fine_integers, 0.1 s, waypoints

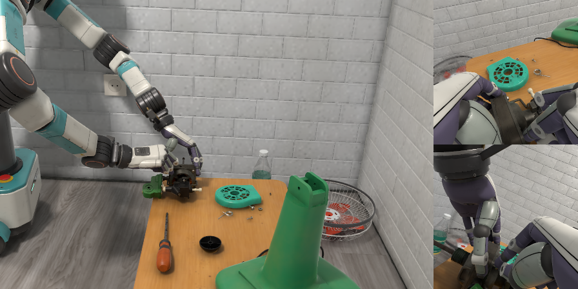R 562 -326 343, 57 22 -79, 82 -14 55, 0, tips 12 49 121, 23 49 119, 6 41 82, -8 29 68, -17 31 59. L 597 -305 331, -14 -45 -88, -98 16 7, 73, tips 13 -9 122, 21 -98 121, 5 -96 123, -12 -95 120, -28 -91 104. Camera 434 -1469 951, 20 89 -41, 98 -20 4
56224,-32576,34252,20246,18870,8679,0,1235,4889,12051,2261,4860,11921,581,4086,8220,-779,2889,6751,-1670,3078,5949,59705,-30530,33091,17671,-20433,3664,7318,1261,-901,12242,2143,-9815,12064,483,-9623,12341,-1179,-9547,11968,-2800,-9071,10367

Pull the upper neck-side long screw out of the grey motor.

56190,-32324,33984,20273,18943,8665,65,1610,5843,11624,1805,4700,11821,650,3677,8089,-882,2962,6892,-1686,3090,6193,59523,-30480,32644,17587,-20508,3692,5880,1414,-5393,10764,2001,-7196,12355,568,-7606,12321,-1204,-8699,12045,-2796,-9079,10399
